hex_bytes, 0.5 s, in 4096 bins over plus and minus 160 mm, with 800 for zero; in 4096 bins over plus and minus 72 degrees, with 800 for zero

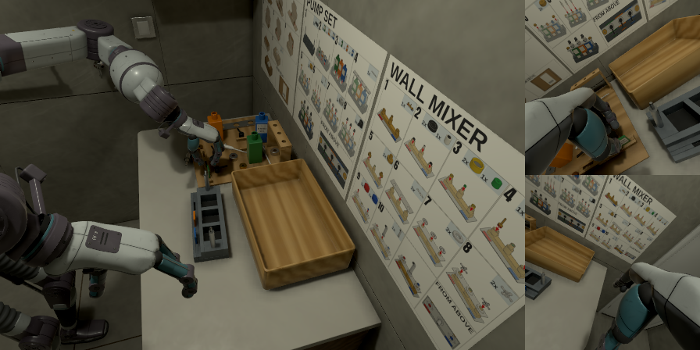R -183 501 264, 1 100 0, 99 -1 12, 119, tips 21 -14 152, 30 130 154, 6 130 154. L -172 738 846, 0 100 0, -96 0 -27, 19, tips 22 -38 153, 34 -78 154, 9 -78 155. Camera 1711, 2 69 72, 100 -2 0

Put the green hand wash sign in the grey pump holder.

8017FF8008008008000008008008008008008008008008007FF803886800800800D6C800800800800800800800800800
